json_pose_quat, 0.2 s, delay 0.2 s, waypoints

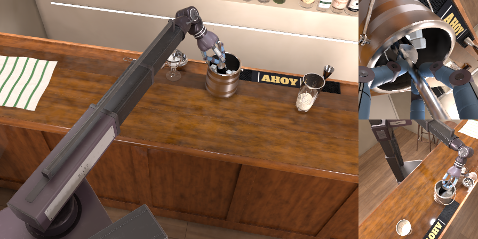R 343 -863 1244, -44 -44 -78, -45 -65 61, 13, tips 0 -23 146, 10 4 146, -10 4 146. Camera -516 -37 2383, 49 -35 -80, -57 -82 1
{"arm": {"position": [0.343, -0.863, 1.244], "rotation": [0.294, 0.895, -0.301, -0.147], "gripper": 0.013, "thumb": [0.000, -0.023, 0.146], "index": [0.010, 0.004, 0.146], "middle": [-0.010, 0.004, 0.146]}}

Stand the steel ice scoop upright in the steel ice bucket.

{"arm": {"rotation": [0.293, 0.895, -0.301, -0.146], "gripper": 0.060, "thumb": [0.000, -0.043, 0.146], "index": [0.033, 0.019, 0.146], "middle": [-0.033, 0.019, 0.146]}}
